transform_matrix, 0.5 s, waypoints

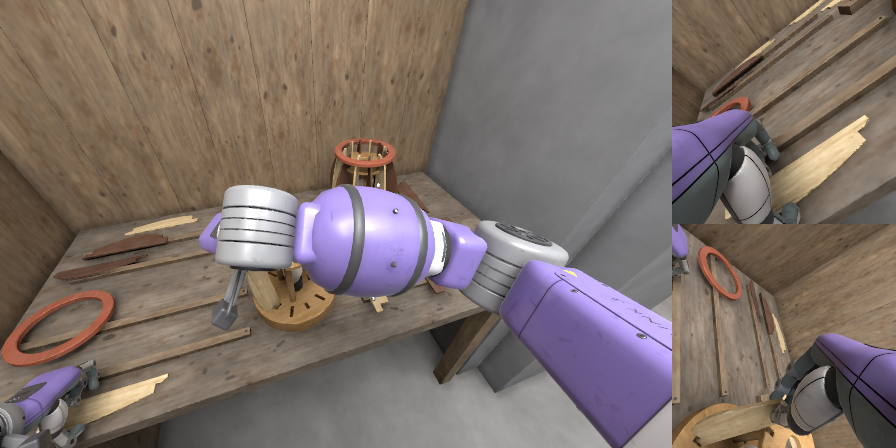R 449 134 231, 42 -12 -90, 49 87 11, 1, tips 15 38 124, 24 54 126, 6 54 125, -10 43 56. L 304 427 19, 0 0 -100, -96 -26 0, 34, tips 15 -13 109, 15 -81 110, 6 -43 74, -10 -40 66. Base. Camera 148 -4 558, 76 -4 -64, -5 -100 0
right matrix: -0.767 0.488 0.416 0.449 0.486 0.866 -0.119 0.134 -0.418 0.110 -0.902 0.231; gripper: 0.001; thumb: 0.015 0.038 0.124; index: 0.024 0.054 0.126; middle: 0.006 0.054 0.125; ring: -0.010 0.043 0.056
left matrix: 0.265 -0.964 -0.005 0.304 -0.964 -0.265 -0.001 0.427 0.000 0.005 -1.000 0.019; gripper: 0.034; thumb: 0.015 -0.013 0.109; index: 0.015 -0.081 0.110; middle: 0.006 -0.043 0.074; ring: -0.010 -0.040 0.066
base: 0.000 0.000 0.000

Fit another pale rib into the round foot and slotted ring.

right matrix: -0.767 0.488 0.415 0.448 0.486 0.866 -0.119 0.133 -0.418 0.110 -0.902 0.230; gripper: 0.000; thumb: 0.017 0.052 0.119; index: 0.022 0.047 0.123; middle: 0.006 0.047 0.122; ring: -0.010 0.042 0.057
left matrix: 0.265 -0.964 -0.002 0.304 -0.964 -0.265 -0.001 0.427 0.000 0.002 -1.000 0.008; gripper: 0.035; middle: 0.006 -0.044 0.074
